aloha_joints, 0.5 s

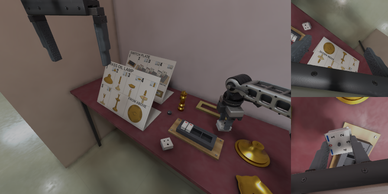R joints 80 30 -90 60 -102 85 116, 574 -260 115, 1 -14 -99, -100 -9 0, 44. L joints 154 44 -119 103 135 -100 51, 346 208 460, 0 0 -100, 0 100 0, 110. Torso joints 454. Base. Head 12 36. Camera 126 18 542, 79 17 -59, 21 -98 0
[2.684, 0.775, -2.084, 1.803, 2.361, -1.746, 0.893, 1.00, 1.403, 0.528, -1.564, 1.041, -1.784, 1.488, 2.017, 0.40, 0.454, 0.000, 0.000, 0.000, 0.212, 0.633]

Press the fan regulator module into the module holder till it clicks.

[2.684, 0.775, -2.084, 1.803, 2.361, -1.745, 0.894, 1.00, 1.383, 0.314, -1.536, 0.980, -1.770, 1.582, 2.663, 0.31, 0.454, 0.000, 0.000, 0.000, 0.212, 0.633]
